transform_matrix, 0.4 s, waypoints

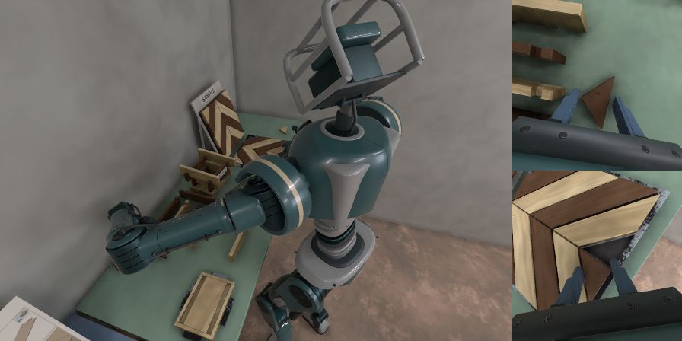R 483 -342 35, 51 -1 -86, -25 -96 -13, 45. L 420 426 26, -18 -24 -95, -48 87 -13, 56. Base. Camera -230 500 837, 58 -50 -64, -66 -75 -2
right matrix: 0.822 -0.248 0.513 0.483 -0.281 -0.960 -0.014 -0.342 0.496 -0.132 -0.858 0.035; gripper: 0.045
left matrix: -0.857 -0.483 -0.181 0.420 -0.437 0.866 -0.242 0.426 0.274 -0.128 -0.953 0.026; gripper: 0.056
base: 0.000 0.000 0.000

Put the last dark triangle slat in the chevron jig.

right matrix: 0.821 -0.256 0.510 0.483 -0.283 -0.959 -0.027 -0.341 0.496 -0.122 -0.860 0.033; gripper: 0.036
left matrix: -0.857 -0.482 -0.179 0.419 -0.437 0.867 -0.240 0.425 0.272 -0.128 -0.954 0.020
